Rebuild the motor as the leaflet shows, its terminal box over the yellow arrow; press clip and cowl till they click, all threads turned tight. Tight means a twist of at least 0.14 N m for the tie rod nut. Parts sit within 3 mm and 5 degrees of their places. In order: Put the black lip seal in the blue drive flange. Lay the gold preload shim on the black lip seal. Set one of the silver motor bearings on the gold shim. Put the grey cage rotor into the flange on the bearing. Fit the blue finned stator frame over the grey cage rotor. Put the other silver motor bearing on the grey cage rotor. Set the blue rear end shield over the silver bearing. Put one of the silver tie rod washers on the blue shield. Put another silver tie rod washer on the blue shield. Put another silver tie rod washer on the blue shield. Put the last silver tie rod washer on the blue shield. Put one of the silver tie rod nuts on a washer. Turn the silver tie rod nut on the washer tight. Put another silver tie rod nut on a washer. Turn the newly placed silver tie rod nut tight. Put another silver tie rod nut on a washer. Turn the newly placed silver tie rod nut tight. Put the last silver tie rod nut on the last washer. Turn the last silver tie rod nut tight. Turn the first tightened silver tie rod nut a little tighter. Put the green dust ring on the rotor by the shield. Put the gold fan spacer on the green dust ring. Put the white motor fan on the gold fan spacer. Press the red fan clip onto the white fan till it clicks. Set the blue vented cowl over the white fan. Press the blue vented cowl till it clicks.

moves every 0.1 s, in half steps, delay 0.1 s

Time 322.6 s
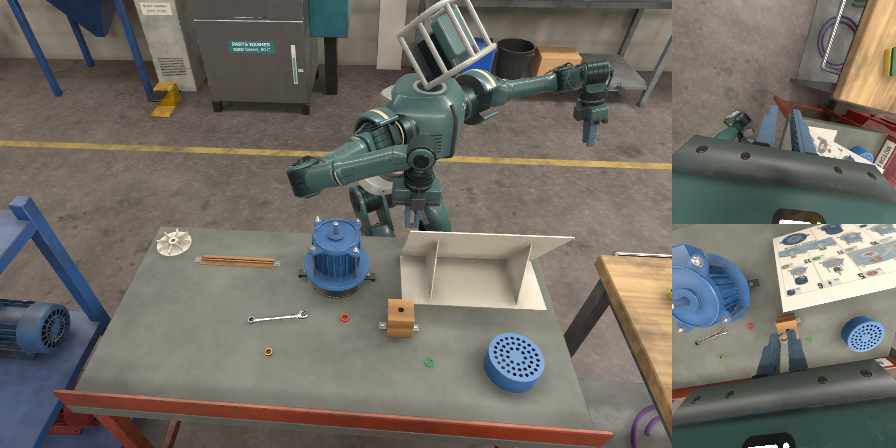C544 R542692447500600499600500491012e476669467 L690690528521596482493483402019e696674601

B508508425
B508508421
B509508422
B509508424
B508508426
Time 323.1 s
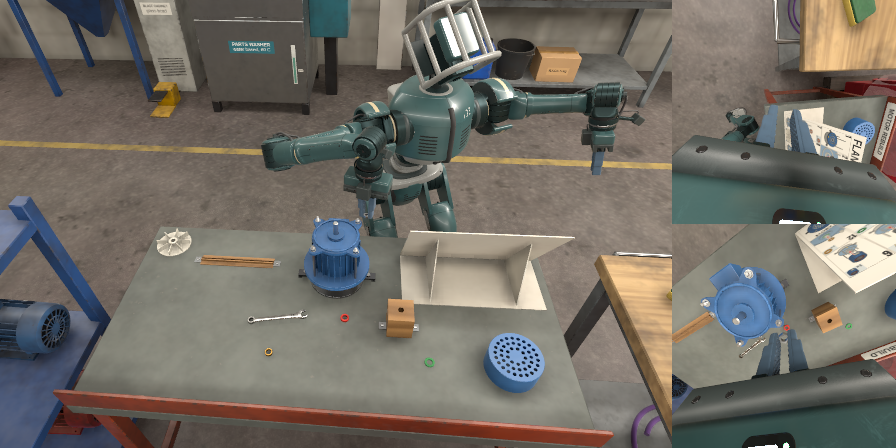C544 R514692457500600499593500463012e457669495 L679690492515596477465483408019e705674560

B507508428
B507508433
B507507440
B506506448
B505505455
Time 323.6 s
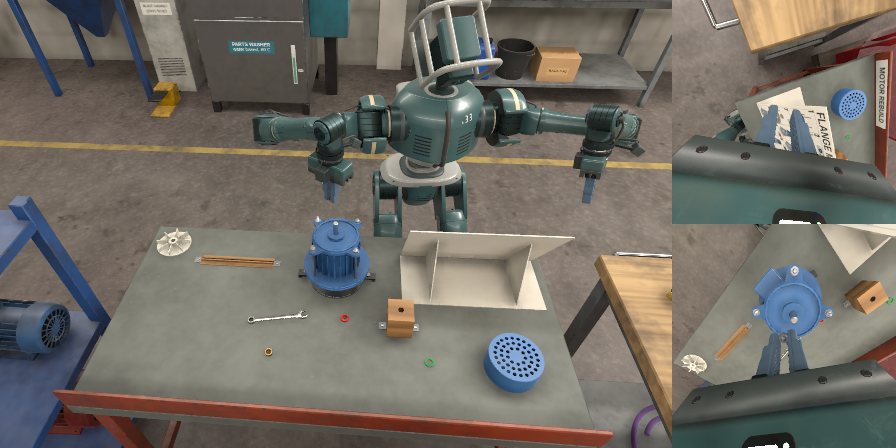C544 R492692473499600500580500439012e447669525 L661690463508596474442483420019e704674522

B504504464
B503502474
B502501484
B500501493
hold
